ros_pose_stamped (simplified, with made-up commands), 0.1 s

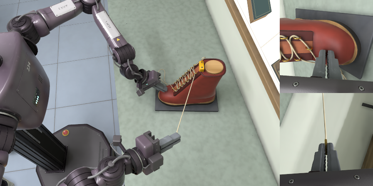R 619 -245 407, 83 49 -26, 3 42 91, 3. L 614 119 88, 71 -7 -70, -70 6 -71, 3. Base. Camera 565 -500 1103, -5 51 -86, 100 -3 -8
right_pose: {position: {x: 0.6189, y: -0.2450, z: 0.4066}, orientation: {x: 0.264, y: 0.749, z: 0.468, w: 0.388}}
right_gripper: {position: 0.0031}
left_pose: {position: {x: 0.6138, y: 0.1194, z: 0.0877}, orientation: {x: -0.622, y: 0.681, z: -0.285, w: 0.259}}
left_gripper: {position: 0.0033}
base: {forward: 0.0000, left: 0.0000, turn_left: 0.000}

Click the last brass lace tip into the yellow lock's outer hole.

right_pose: {position: {x: 0.6125, y: -0.2528, z: 0.4122}, orientation: {x: 0.244, y: 0.746, z: 0.471, w: 0.403}}
right_gripper: {position: 0.0003}
left_pose: {position: {x: 0.6139, y: 0.1184, z: 0.0870}, orientation: {x: -0.622, y: 0.682, z: -0.285, w: 0.258}}
left_gripper: {position: 0.0067}
base: {forward: 0.0001, left: 0.0000, turn_left: 0.000}
